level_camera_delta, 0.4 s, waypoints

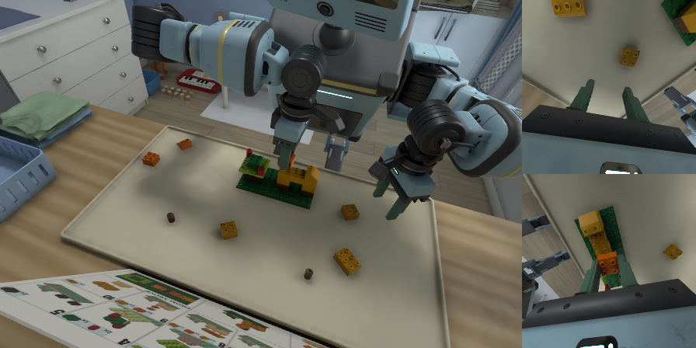R 86 433 469, -2 100 0, -39 0 -92, 31. L 303 473 379, -1 100 1, -18 -1 98, 52. Base. Camera 552, 4 72 69, 100 -6 0

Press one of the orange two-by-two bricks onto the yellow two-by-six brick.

R531518503500491500469 L500500500500500500500
